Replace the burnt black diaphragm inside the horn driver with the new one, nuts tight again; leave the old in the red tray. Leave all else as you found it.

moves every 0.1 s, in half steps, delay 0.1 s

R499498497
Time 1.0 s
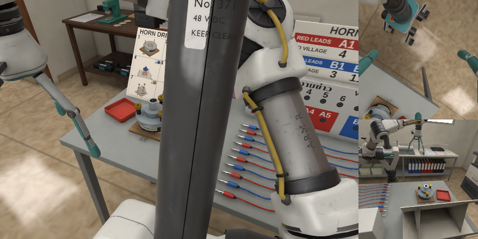C538 R442576331500600500405500532175t500404700i583548700m417548700e528527337

B500503500
B499512500
B498524500
B498537500
B497548500
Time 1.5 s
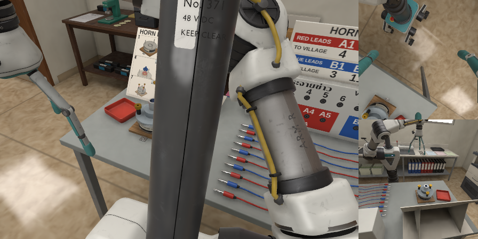C538 R433576333499600500405499532175t500404700i583548700m417548700e519527339

B496557500
B495562500
B496566500
B496568500
B496567500
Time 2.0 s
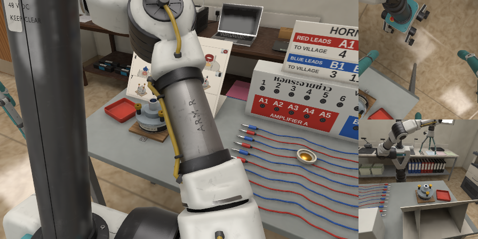C538 R403576341500600500405500532175t500404700i583548700m417548700e487527347

B495564500
B496560500
B496553500
B497543500
B498532500
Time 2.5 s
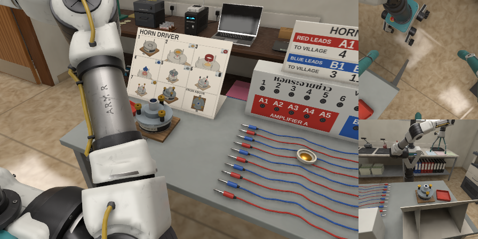C538 R373576349501600500405501532175t500404700i583548700m417548700e460527355

B499520500
hold
hold
hold
hold
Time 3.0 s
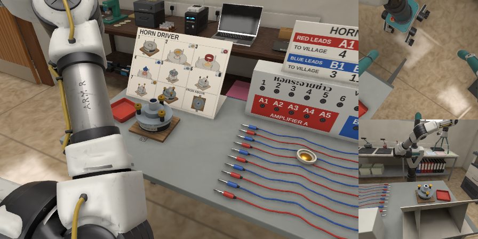C538 R371576349500600500405500532175t500404700i583548700m417548700e457527356

hold
R494498499 B500500500
R498482499500506500500t500506500i495497500m505497500e503484488
R508462502500514500500t500512500i490494500m510494500e514466473
R526442511500526500500t500512500i490494500m510494500e527458470
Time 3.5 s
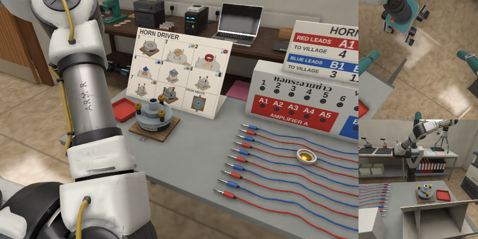C538 R370573350500600500406500535165t500411700i577544700m423544700e456525354

R544436519500536500500t500511500i491495500m509495500
R563444530500542500500t500511500i490495500m510495500
R578458537500546500500t500511500i491495500m509495500
R585474541501546498500t500511500i491495500m509495500
R590482541501546498500t500511500i491494500m509494500
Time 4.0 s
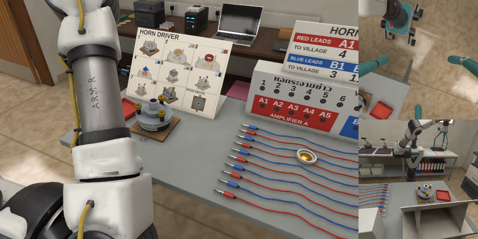C538 R385563357500600500423500564126t500432700i560535700m440535700e468519351

R589490543501544498500t500511500i491494500m509494500e585494501
R589494543500544500500t500511500i490494500m510494500
R589496543500544500500t500511500i490495500m510495500
R589498543500544500500t500511500i490495500m510495500
R587498545501546498500t500512500i490494500m510494500
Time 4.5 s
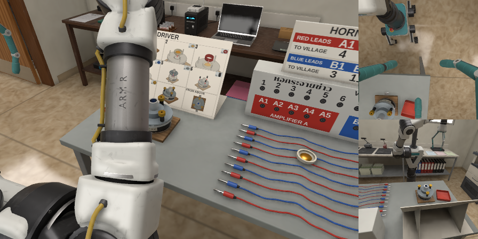C538 R403562366500600500445500584093t500449700i546527700m454527700e486518351

R587498545501546498500t500512500i490494500m510494500
R586498544501546498500t500512500i490494500m510494500e573504487
R586498544500544500500t500512500i489494500m511494500e571504486
R586498544500544500500t500512500i489494500m511494500e569506485
R586498544500544500500t500513500i489494500m511494500e564508486
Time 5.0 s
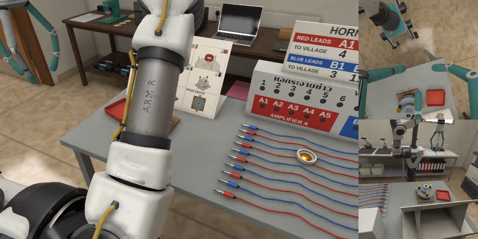C538 R422562376500600500476500597053t500469700i529517700m471517700e502519349

R586500544501544498500t500513500i489494500m511494500e562510485
R586502544501544498500t500513500i489493500m511493500e558510485
R586502544501546498500t500506500i489493500m511493500e556512484
R586504544501546498500t500505500i495497500m505497500e553512485
R586508546500546500500t500502499i498499499m502499499e550514486
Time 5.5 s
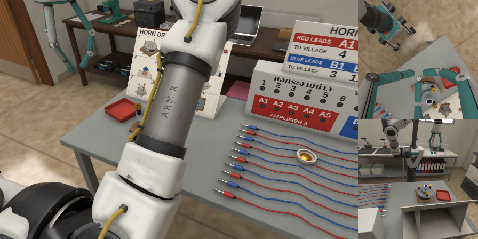C538 R443563387500600500513500599017t500486700i513508700m487508700e515521345

R585510545500544500500t500509497i491495496m509495496
R586512544500544500500t500501500i498499500m502499500
R586514544501544498500t500505499i493496498m507496498
R584518543501546498500t500496502i503502502m497502502
R582522542501546498500t500497501
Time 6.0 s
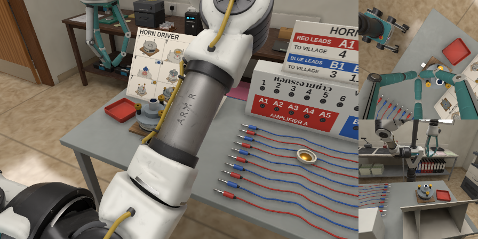C538 R461566396500600500542500591005t500491699i507504698m493504698e525525342

R580528542501544498500e538520490
R578534541501544498500e535516488
R575542537501544498500
R572550535500546500500
R566560534500544500500
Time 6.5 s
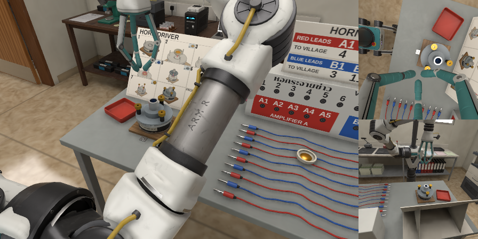C538 R478574404500600500570500572013t500487700i511506699m489506700e533529339

R558570532500546500500
R542578523501544498500
R531586514501544498500
R517584507501536498500e526528499
R507576504500528500500e522524499
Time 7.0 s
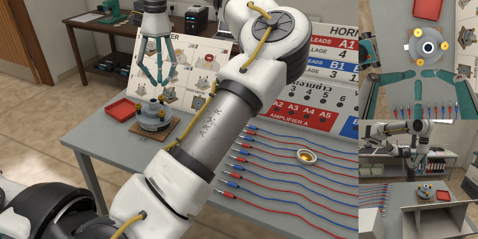C538 R488591409500600500589500545013t500487700i511506700m489506700e540536339

R500548500500516500500
hold
R497504498
hold
hold
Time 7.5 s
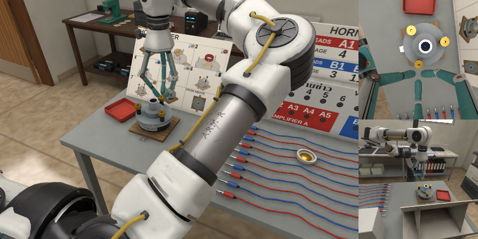C538 R488598410500600500592500539013t500487700i511506700m489506700e541537339

hold
hold
R497496498
R495494497
hold
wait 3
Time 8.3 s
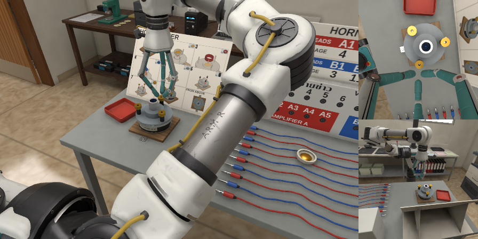C538 R488597409500600500592500539013t500487700i511506700m489506700e541537339

R497502501501548498500
R497508501501596498500
R496512500500634500500e490478489
R496512500502644501500
R496512500502646501500
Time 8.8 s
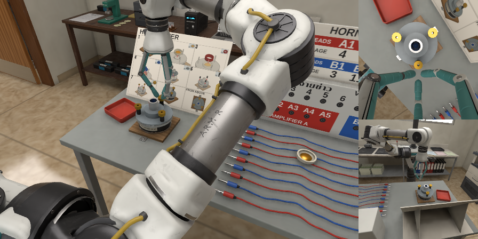C538 R488599410500600500597500475013t500487700i511506700m489506700e539533337

R496512500501646498500e486478492
R496512500500646500500e492490498
R496512500500646500500e494492499
R496512500502646501500e502506504
R497514501500646500500e501506505
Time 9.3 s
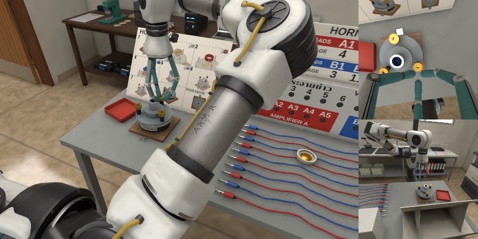C538 R487602410500600500523500403013t500487700i511506700m489506700e537530336

R495514501500646500500e506514510
R495514501500646500500e500506507
R496512500500646500500e505512508
R496512500501646498500e500504504
R496512500500646500500e503510506
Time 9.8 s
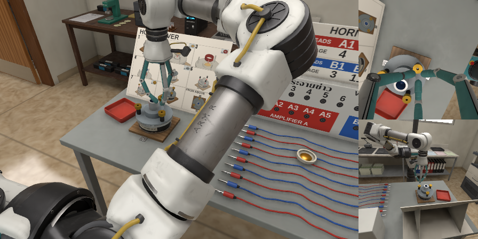C538 R487606410500600500425500434013t500487700i511506700m489506700e538531337

R496512500500646500500e500504504
R496510500500646500500e503510506
R497512501500646500500e499500502
R496512500500646500500
R496512500500638500500
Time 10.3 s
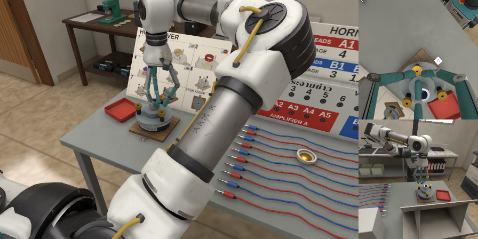C538 R487609411500600500407500536013t500487700i511506700m489506700e537531337

R496506500500598500500
R496504500500552500500
hold
hold
hold
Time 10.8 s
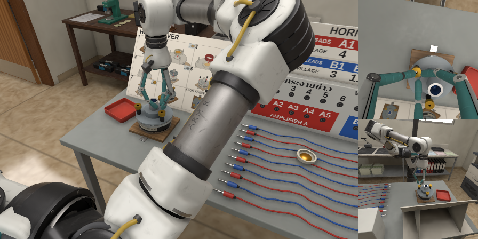C538 R486610411500600500431500572013t500487700i511506700m489506700e535528336

hold
R499502497
R500506496
R502510497
R499512497
R498512499
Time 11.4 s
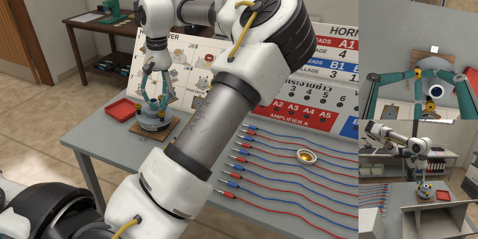C538 R487612411500600500431500572013t500487700i511506700m489506700e536529336

R497512498
R498512499
R498512499
R498512499
R497512498
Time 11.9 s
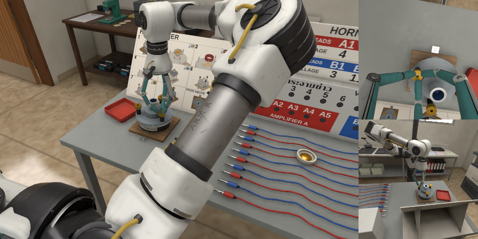C538 R487615411500600500431500572013t500487700i511506700m489506699e536530337

R497498498
hold
hold
hold
hold
hold
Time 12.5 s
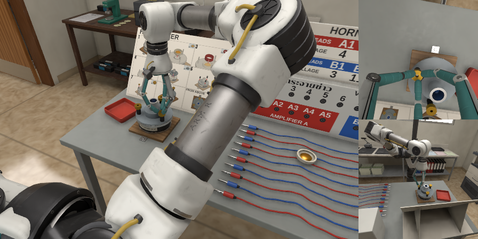C538 R487614411500600500431500572013t500487700i511506700m489506699e536530337

R501502498
R503506499500492500500
R503506499500454500500m499501501
R501506498498408499500
R499506497498376499500
R498506499498364499500m498502502e520540517
R498506499498360499500
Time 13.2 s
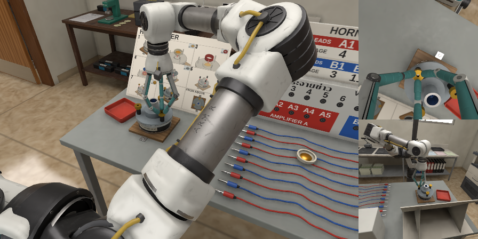C538 R487615411500600500404500528012t500487700i511507700m489505699e540535339

R498506499498360499500i500499500m498503502
R498506499498360499500e519536511
R499506497500360500500m498505503
R499506497500360500500
R499506497498358499500
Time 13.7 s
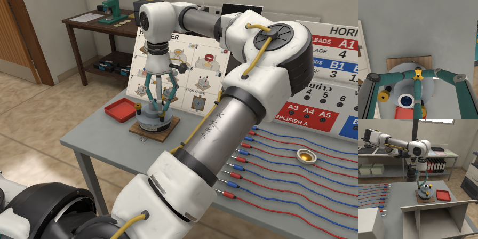C538 R487615411500600500426500432012t500487700i511507700m490504699e543542341

R498506499498358499500m497506503e510534515
R498506499499358497500
R499506497501360498500m496507503
R499506497500360500500e511530509
R499506497500360500500i498498499m496507503
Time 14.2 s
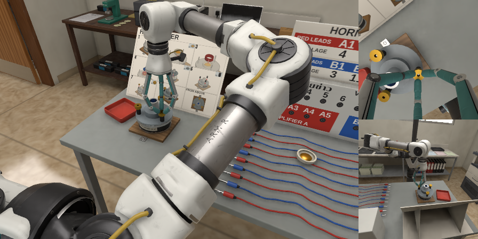C538 R487614411500600500521500402012t500487700i512507700m490505699e545548343

R498506499498360499500m495507503
R498506499501360498500m495508503
R500506500500360500500e506526510
R500506500500360500500i497497499
R501506498500360500500m495507503
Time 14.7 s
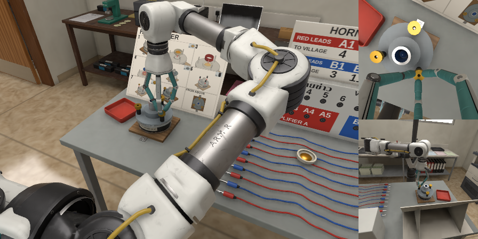C538 R487614411500600500595500468013t500487700i512507700m490506699e546552345

R499506497500358500500i497497499m495507503
R501506498500358500500e508528507
R500506500500360500500
R500506500500360500500m494507503
R498506499500360500500e506526506
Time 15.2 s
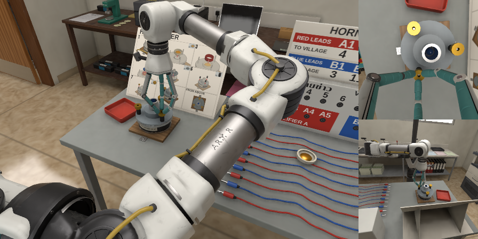C538 R487614411500600500576500565013t500487700i512507700m489506699e547557347

R500506500500360500500i497497499m495508503
R500506500500360500500
R500506500500366500500e503522506
R500508500500406500500
R497506501500450500500i497497498
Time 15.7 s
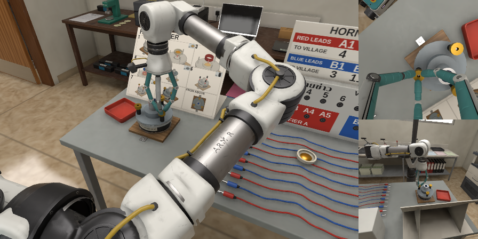C538 R487614410500600500485500599013t500487700i512506700m489506699e547561348

hold
Ri496497498
Ri498500500
Ri502502501
R497500501
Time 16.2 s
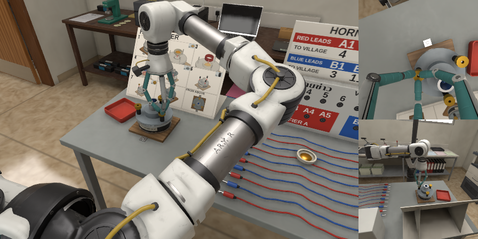C538 R487614410500600500472500596012t500487700i509505699m489506699e547561348

R497494501500508500500i502502501
R497492501500546500500
R497494501500590500500m498503501e501490494
R498494499500624500500m503495498
R498496499500636500500m504494498
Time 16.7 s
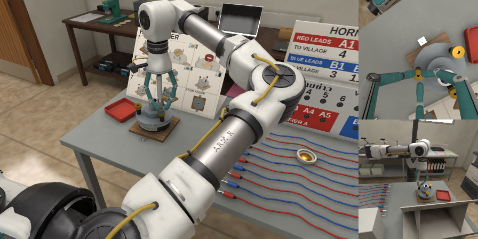C538 R487614411500600500514500599017t500487700i511507700m485512701e547559347

R498498499500640500500m503495498e500484493
R497498498500640500500
R497498498500642500500
R497496498500640500500e502484489
R498500499500640500500
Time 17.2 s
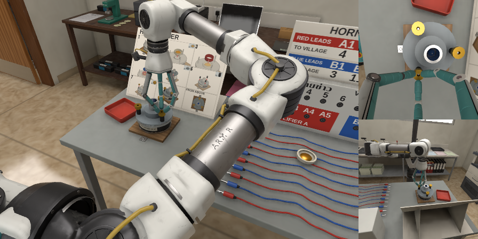C538 R487614411500600499592500538013t500487700i511507700m488507700e546555346

R498498499501640498500
R497498498501640498500
R498498499501642498500e496476491
R498498499500642500500
R498498499500640500500
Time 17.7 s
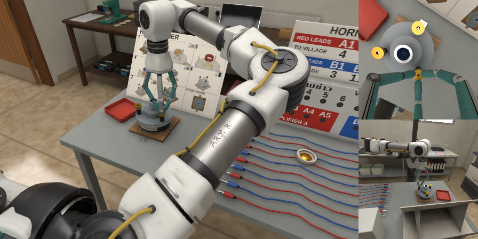C538 R487614411500600500579500439013t500487700i511507700m488507700e545550344

R497498498500640500500
R497498498501640498500e494476490
R497498498501640498500
R498496499501640498500
R498498499500640500500e491476492
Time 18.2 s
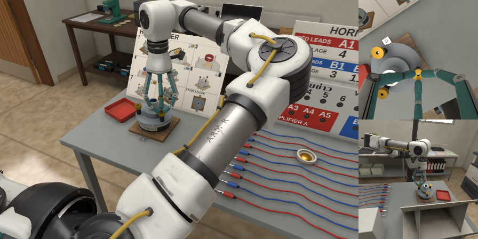C538 R487613411500600500487500401013t500487700i511507700m488507700e544544342

R498498499500642500500
R497498498500640500500
R497498498500640500500e490474489
R498500499500640500500
R498498499501642498500
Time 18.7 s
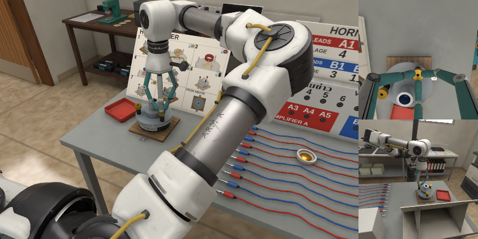C538 R487614411500600500408500461013t500487700i511507700m488507700e541538340

R497496498501640498500
R497496498500640500500e481468489
R498498499500640500500
R498498499500634500500
R498504499500594500500
